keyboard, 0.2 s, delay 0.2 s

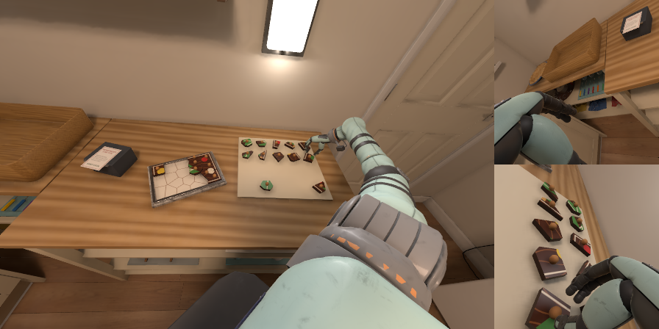R 363 519 589, 0 100 0, -80 0 60, 24, tips 13 21 105, 20 57 105, 5 58 105. L -520 275 -130, 0 100 0, 67 0 -74, 81, tips 13 10 103, 18 -89 104, 3 -90 105. Base. Head -42 42. Camera 578, 7 73 68, 100 -9 0

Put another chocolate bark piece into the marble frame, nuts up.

R> f11 s1 x1
